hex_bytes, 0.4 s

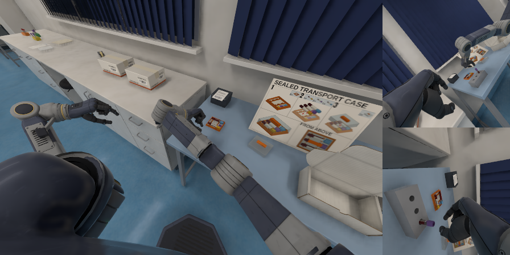R 46 473 420, 60 78 -17, 29 -1 96, 7, tips 15 31 124, 16 63 125, 6 44 74, -10 40 66, -22 39 59. L -344 390 400, 57 78 26, -71 62 -32, 23, tips 15 -20 124, 15 -73 125, 6 -43 74, -10 -41 66, -21 -39 60. Base. Head 20 48. Camera 596, 0 75 66, 100 0 0

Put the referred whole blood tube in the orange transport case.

8317958078167557DFEBF800800800800800800800800800800800800800800800800800800800800800C23800800800800800800800800800800800800800800800800800800800800
